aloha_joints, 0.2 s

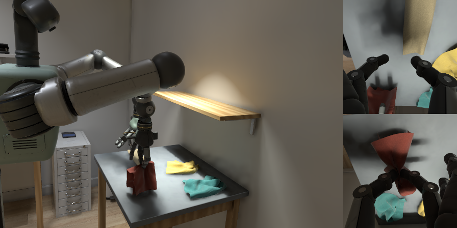R joints 110 9 -108 107 -70 15 94, 442 10 132, 0 0 -100, -7 100 0, 0, tips 0 -12 144, 23 78 145, 0 6 147, -23 78 145. L joints 118 42 -124 113 -69 13 -21, 492 236 127, 0 0 -100, 100 2 0, 37, tips 0 28 145, 23 -103 129, 0 -26 146, -23 -103 129. Torso joints 703. Base. Camera 136 -875 560, 42 88 -22, 91 -41 7
[2.053, 0.733, -2.163, 1.976, -1.202, 0.219, -0.375, 0.29, 0.000, 0.028, 0.145, 0.023, -0.103, 0.129, 0.000, -0.026, 0.146, -0.023, -0.103, 0.129, 1.922, 0.157, -1.890, 1.872, -1.221, 0.255, 1.637, 0.00, 0.000, -0.012, 0.144, 0.023, 0.078, 0.145, 0.000, 0.006, 0.147, -0.023, 0.078, 0.145, 0.703, 0.000, 0.000, 0.000]

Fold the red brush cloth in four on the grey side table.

[2.053, 0.733, -2.163, 1.976, -1.202, 0.219, -0.375, 0.29, 0.000, 0.028, 0.144, 0.023, -0.102, 0.130, 0.000, -0.027, 0.146, -0.023, -0.102, 0.130, 1.922, 0.158, -1.891, 1.872, -1.221, 0.255, 1.638, 0.00, 0.000, 0.013, 0.130, 0.023, 0.078, 0.145, 0.000, -0.032, 0.120, -0.023, 0.078, 0.145, 0.703, 0.000, 0.000, 0.000]
